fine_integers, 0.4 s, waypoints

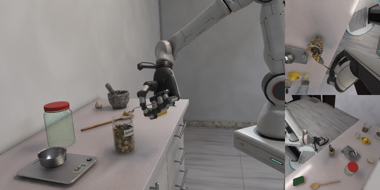R 559 -120 181, 80 58 -14, -29 18 -94, 0, tips 27 56 154, 29 74 156, 9 64 89, -15 61 79, -31 59 73. Camera 882 684 430, -36 -90 -23, -92 39 -6
55854,-11965,18060,-13962,10230,-4687,0,2747,5634,15409,2892,7359,15551,923,6377,8871,-1455,6098,7923,-3118,5904,7257

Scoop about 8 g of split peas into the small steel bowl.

56508,-12655,19421,-12973,11270,-3048,0,3081,7044,14674,2933,6043,14758,922,6385,8873,-1404,6067,7907,-3045,5898,7274
